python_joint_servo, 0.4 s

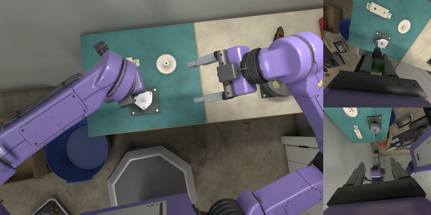R joints 103 76 112 107 105 105 99, 418 -226 326, 6 73 -68, -100 0 -9, 70. L joints 137 4 67 81 108 101 39, 439 -55 233, 0 0 -100, 10 -100 0, 29. Torso joints 688. Camera 320 -127 930, 9 -1 -100, -19 -98 -1
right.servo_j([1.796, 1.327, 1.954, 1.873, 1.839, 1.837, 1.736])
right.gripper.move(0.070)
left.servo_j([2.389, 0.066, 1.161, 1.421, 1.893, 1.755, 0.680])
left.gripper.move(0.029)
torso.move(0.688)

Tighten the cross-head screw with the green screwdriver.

right.servo_j([1.796, 1.326, 1.953, 1.872, 1.838, 1.837, 1.736])
left.servo_j([2.348, 0.081, 1.207, 1.425, 1.825, 1.781, 0.036])
left.gripper.move(0.019)
